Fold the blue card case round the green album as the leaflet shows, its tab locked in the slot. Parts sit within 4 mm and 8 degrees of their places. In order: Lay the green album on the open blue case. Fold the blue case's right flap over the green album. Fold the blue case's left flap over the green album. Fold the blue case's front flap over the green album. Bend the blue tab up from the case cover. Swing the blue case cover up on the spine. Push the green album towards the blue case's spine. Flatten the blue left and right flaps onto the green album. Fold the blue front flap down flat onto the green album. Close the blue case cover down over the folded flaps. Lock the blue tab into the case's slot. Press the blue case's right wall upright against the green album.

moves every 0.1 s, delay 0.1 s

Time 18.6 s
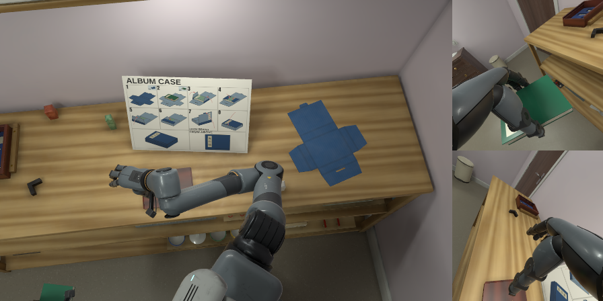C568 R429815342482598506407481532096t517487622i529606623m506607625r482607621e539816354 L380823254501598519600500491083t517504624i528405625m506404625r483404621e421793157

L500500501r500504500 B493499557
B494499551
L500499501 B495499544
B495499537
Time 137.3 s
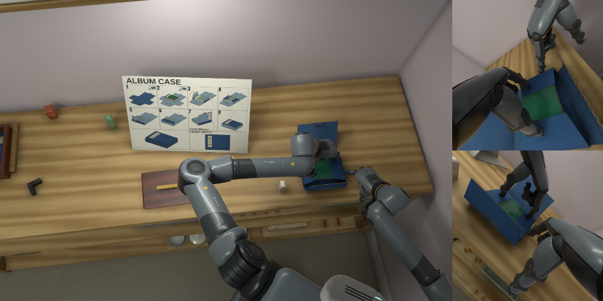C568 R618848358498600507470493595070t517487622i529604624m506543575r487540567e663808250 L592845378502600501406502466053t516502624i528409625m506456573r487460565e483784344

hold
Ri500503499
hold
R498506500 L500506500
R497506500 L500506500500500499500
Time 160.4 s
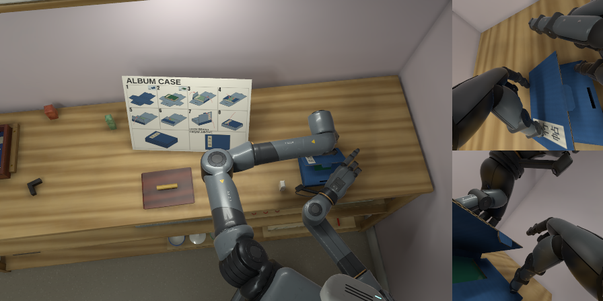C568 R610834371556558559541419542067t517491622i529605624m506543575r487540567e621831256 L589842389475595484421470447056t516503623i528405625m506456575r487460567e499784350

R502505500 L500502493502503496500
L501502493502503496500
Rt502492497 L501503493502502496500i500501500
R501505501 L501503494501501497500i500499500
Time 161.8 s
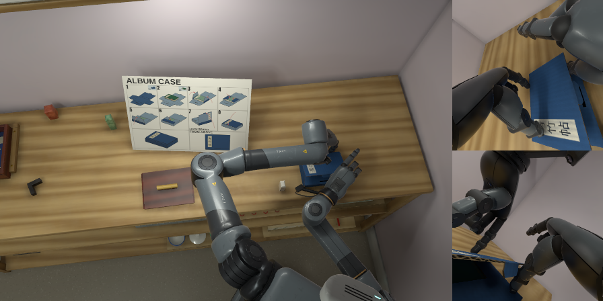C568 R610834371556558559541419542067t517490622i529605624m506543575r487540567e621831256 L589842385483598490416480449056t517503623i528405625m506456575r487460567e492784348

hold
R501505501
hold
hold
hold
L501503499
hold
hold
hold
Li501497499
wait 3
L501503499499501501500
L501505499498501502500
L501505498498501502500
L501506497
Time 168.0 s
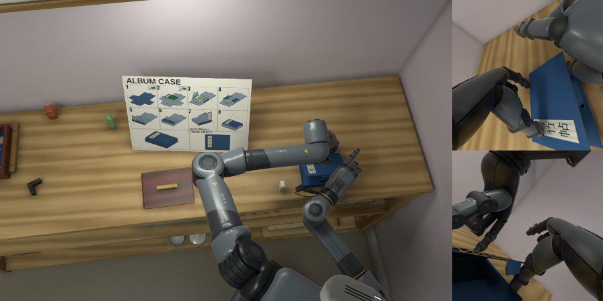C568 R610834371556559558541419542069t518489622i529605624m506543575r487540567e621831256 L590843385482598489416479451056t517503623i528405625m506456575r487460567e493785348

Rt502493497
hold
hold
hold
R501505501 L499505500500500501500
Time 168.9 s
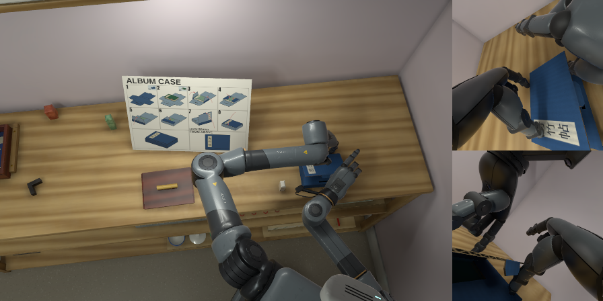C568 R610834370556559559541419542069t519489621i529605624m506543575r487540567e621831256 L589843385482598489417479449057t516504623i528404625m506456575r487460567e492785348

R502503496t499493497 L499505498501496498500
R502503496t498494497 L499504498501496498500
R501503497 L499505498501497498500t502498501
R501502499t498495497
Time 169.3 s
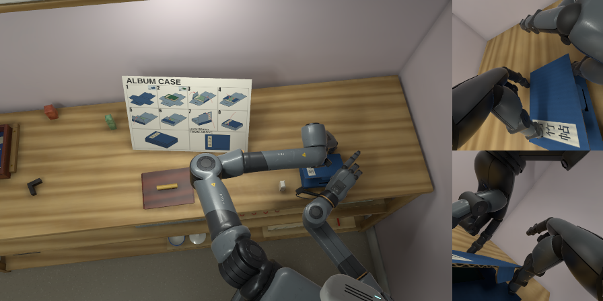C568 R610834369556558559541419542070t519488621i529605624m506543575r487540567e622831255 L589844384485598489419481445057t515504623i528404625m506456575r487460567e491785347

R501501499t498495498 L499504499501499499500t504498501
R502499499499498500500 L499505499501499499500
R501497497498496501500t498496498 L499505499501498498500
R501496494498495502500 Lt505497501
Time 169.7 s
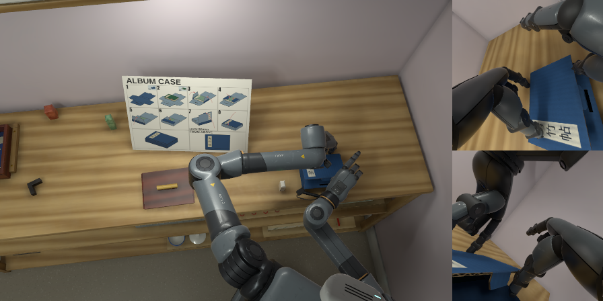C568 R611833368555559559540419543073t517485620i529605624m506543575r487540567e623832254 L589844384486599490419483444058t515504623i528404625m506456575r487460567e490786347

R500496490498494502500
R497499487497493502500t500500501
R494504486497493502500t501502502
R491509489497493502500t501503502
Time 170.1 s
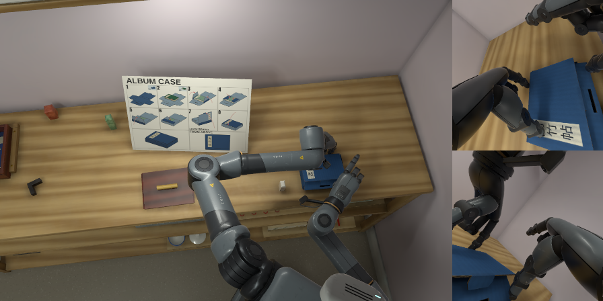C568 R609832363547563562538423550074t516484620i529605624m506543575r487540567e627833248 L589845384487599490419484443057t517503624i528404625m506456575r487460567e489786347

R488513493497494502500 L501502500
R488512499498495501500t500502501
R490510503499497501500
R492506506499498501500e499498507 L500501500t501497501
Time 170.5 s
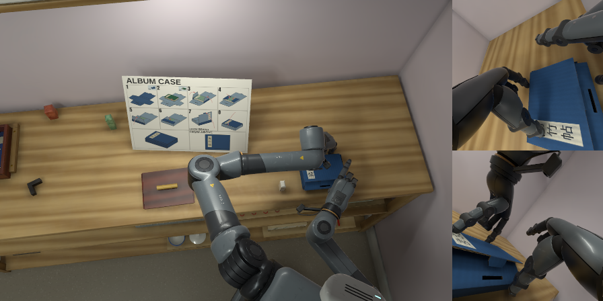C568 R604837361541566563535425556071t517487622i529605624m506543575r487540567e628835244 L589845384487599490419484443057t518504624i528404625m506456575r487460567e490786347

R495502508 Lt501497500
R497501509 L500502500t501497500
R499501508t502501500 Lt500497500i500503500
R500500504 Lt500492501i499508501m500500497r500500498
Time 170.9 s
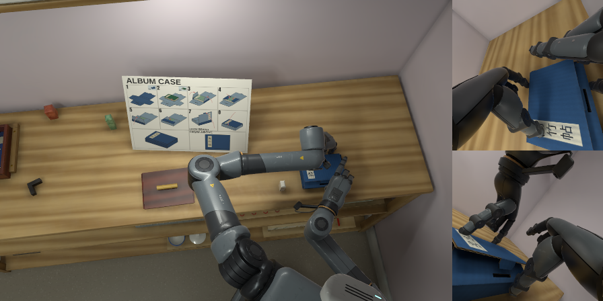C568 R602838365539567563535426557072t515486621i529605624m506543575r487540567e627834247 L589845384487599490419484443057t517503623i528404625m506456575r487460567e490786347

Rt503502501 L500501500t500493501i500507501r500500497
Lt500495501i500504501m500500497
Rt504503502 Lt501497500i500502500m500500497r500500497
Lt501499500i500501500r500499498
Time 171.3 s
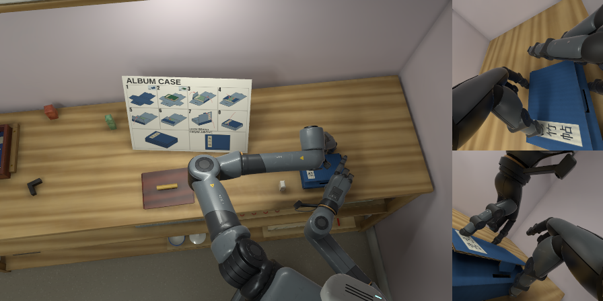C568 R602838365539567563535426557073t515485621i529605624m506543575r487540567e627834247 L589845384487599490420484443054t516501624i528407626m506456572r487460564e490786347

L500502500501500499500i500500499m500500499
R500500501t504504501 Lt501500500m500500501r500500501
R499500502 L499502499501500498500t501499500i500501500m500500502
Rt504504502 L499503499502500498500r500500502
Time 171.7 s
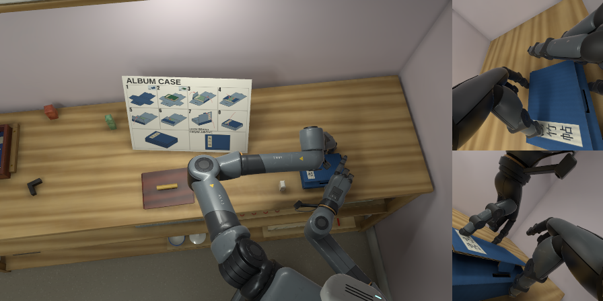C568 R603838365539567563535426557072t516486621i529605624m506543575r487540567e627834247 L589845384488599491420485442055t516502623i528406625m506456571r487459563e489786346

L499503499502500498500t500500501i500499501m500500502
L499503499501500497500r500500502
L499503499501500498500
L499504500501500499500t501498500i500502500
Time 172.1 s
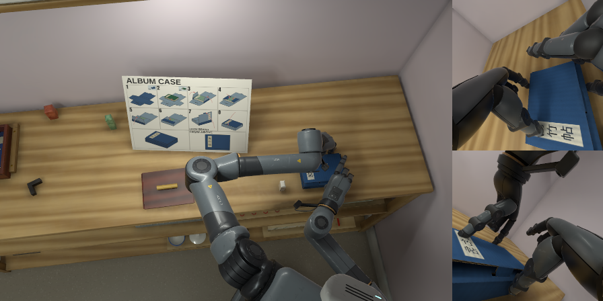C568 R602838365539567563535426557071t517487622i529605624m506543575r487540567e626834248 L589845384491599493419489442055t516502624i528405626m506456573r487459565e488787346

R500500501t503504501 L499504500t501494500i500506500m500500499r500500499
Lt501489501i499510501m500500497r500500497
Lt501487501i499511501
Lt501491501i500507501m500500497r500500497
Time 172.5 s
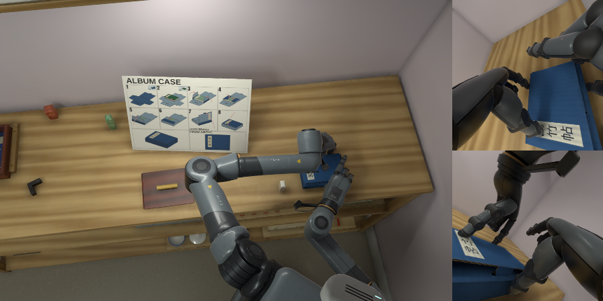C568 R602839365539567563535426557071t517487622i529605624m506543575r487540567e627834248 L589845384491599493419489442054t516503624i528408626m506456571r487459563e487787346

Lt501494501i500503500m500500497r500500497
Lt501496501i500501500m500500497
Lt501495501i500503500r500499498
Lt501498500i500499500m500500501r500499500
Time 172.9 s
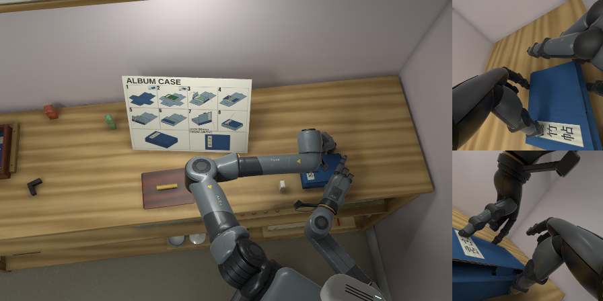C568 R602839365539567563535426557071t517487622i529605624m506543575r487540567e627834248 L589845384491599493419489442053t516502624i528408626m506456567r487459560e487787345

Lt500499500m500500502r500500502
Li500498500m500500503r500501503
Lm500500503r500501503
Lt501500500m500500503r500500502
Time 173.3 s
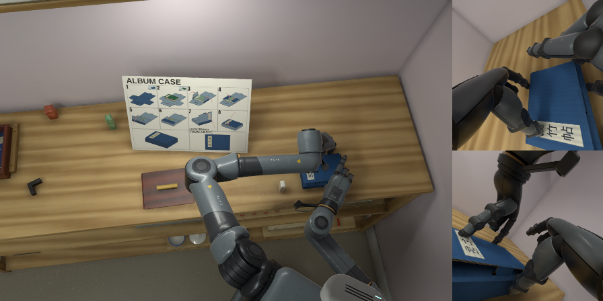C568 R602839365539567563535426557071t517487622i529605624m506543575r487540567e627834248 L589845384491599493419489442054t516502624i528407626m506456570r487459562e487787345

Lr500500502
Rt503504501 Lm500500502
hold
Lr500500501
Lm500500501
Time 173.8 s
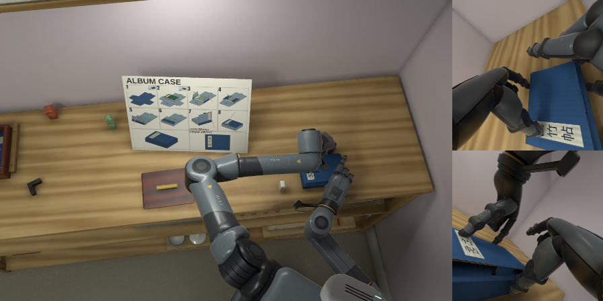C568 R602839365539567563535426557070t517488622i529605624m506543575r487540567e627834248 L589845384491599494419489442055t516502623i528406626m506456573r487460564e487787345

Rt503503500
Li500499499r500500501
hold
hold
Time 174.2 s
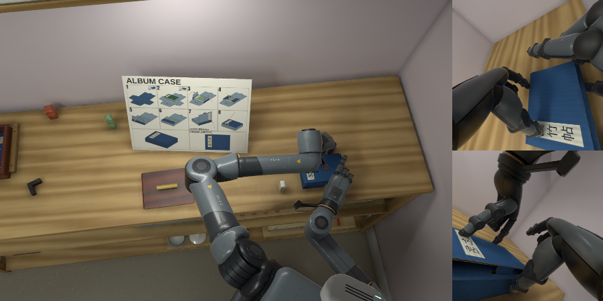C568 R602839365539567563535426557069t518489622i529605624m506543575r487540567e627834248 L589845384491599494419489442055t516503623i528406625m506456574r487460565e487787345

Rt502502501 Li500499500
hold
L499503500499500501500
R500499500 L500502500499500502500
R500500499 L500501500499500501500
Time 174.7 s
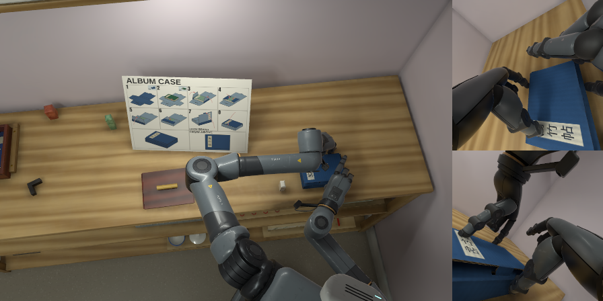C568 R602838365539567563535426557070t518488622i529605624m506543575r487540567e627834248 L589845384489599492419487442055t517502624i528405625m506456574r487460566e488786346

R500500498t501503500 L500501500499500501500
hold
hold
hold
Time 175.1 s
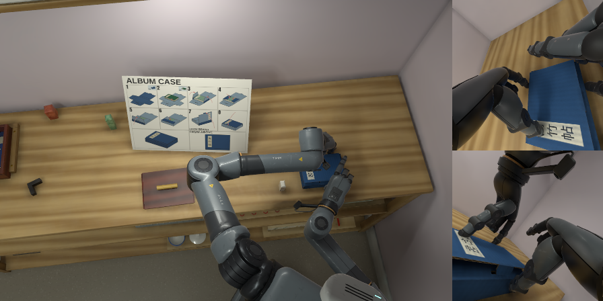C568 R602838365539567563535426557067t518490622i529605624m506543575r487540567e627834247 L589845384488599491420485442055t517502624i528405625m506456574r487460566e489786346

R501500500 L501500499
hold
Rt500501501
hold
Rt499502501
Rt499502500
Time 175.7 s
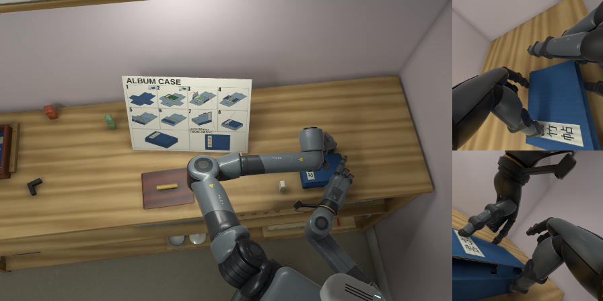C568 R603838365539567563535426557068t518490622i529605624m506543575r487540567e627834247 L589845384488599491420485442055t517502624i528405625m506456574r487460566e489786346

hold
hold
R500500500
hold
hold
hold
L499501500
hold
hold
Rt501501500
hold
hold
R499500500
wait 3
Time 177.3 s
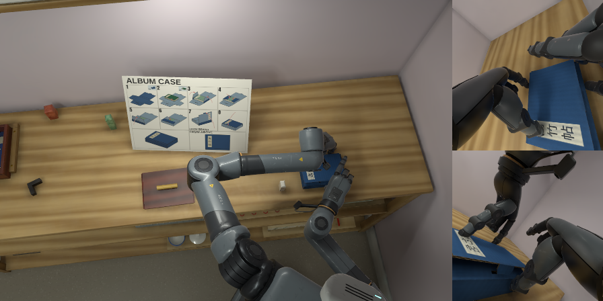C568 R602838365539567563535426557066t517492622i529605624m506543575r487540567e627834247 L589845384488599491420485442055t517502624i528405625m506456574r487460566e489786346

hold
hold
hold
hold
hold
hold
hold
hold
hold
hold
hold
hold
hold
hold
hold
hold
Rt502500500
hold
hold
hold
hold
hold
hold
Rt501501501
hold
hold
hold
hold
hold
hold
hold
hold
hold
Rt500501500
hold
hold
hold
Rt501500500
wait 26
R501500500 L500500500499500501500
R501500499 L501499500
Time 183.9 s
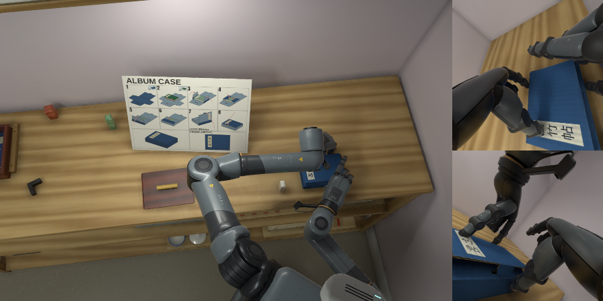C568 R602838365539567563535426557067t517491622i529605624m506543575r487540567e627834247 L589845384488599491420485442055t517502624i528405625m506456574r487460566e489786346

R501500498 L501499500499501501500
R500500497
L500500500500500500500
R500500499t500498500
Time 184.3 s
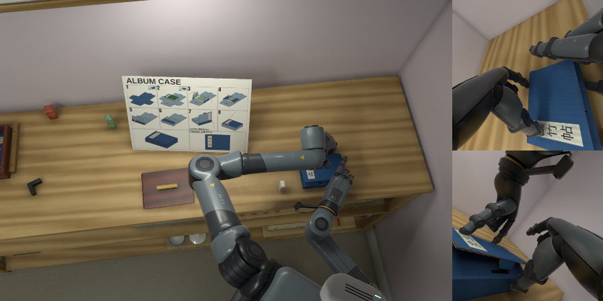C568 R603838364539567563535426557067t518491622i529605624m506543575r487540567e627834246 L589845384486599490420483443055t517502624i528405625m506456574r487460566e490786347

R501500499t499496500
hold
hold
hold
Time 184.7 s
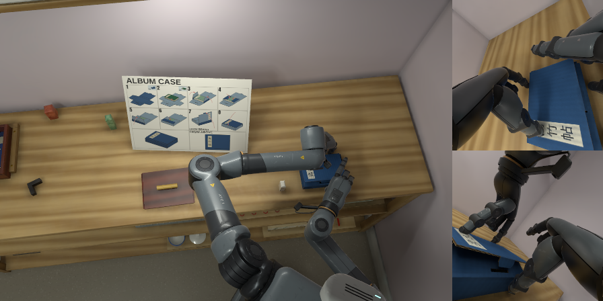C568 R603839364539567563535426557070t517488622i529605624m506543575r487540567e627834246 L589845384486599490420483443056t517502624i528405625m506456574r487460566e490786347

R499500501
hold
L500501501
L500500502
hold
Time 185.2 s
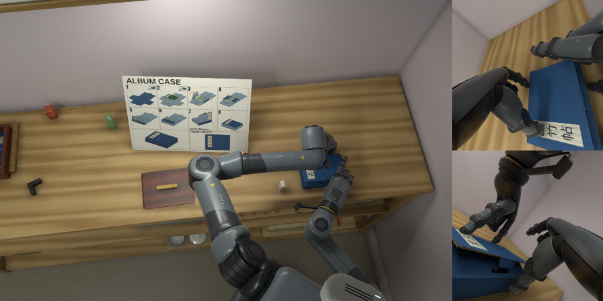C568 R603839364539567563535426557071t517487622i529605624m506543575r487540567e627834246 L589845384486599490420483443056t517503623i528405625m506456574r487460566e490786347

L500501501e499496501
Le498497500
hold
L500500500
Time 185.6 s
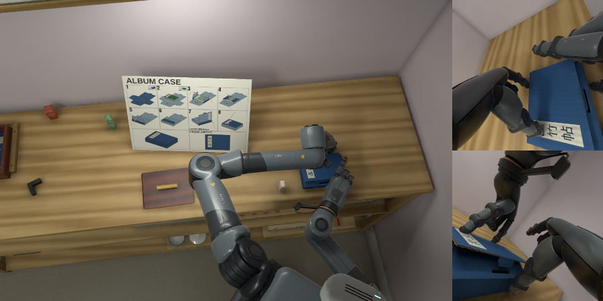C568 R603839364539567563535426557071t517487622i529605624m506543575r487540567e627834246 L589845384486598490420483443056t517503623i528405625m506456574r487460566e490785347

hold
hold
hold
L500501500501500499500
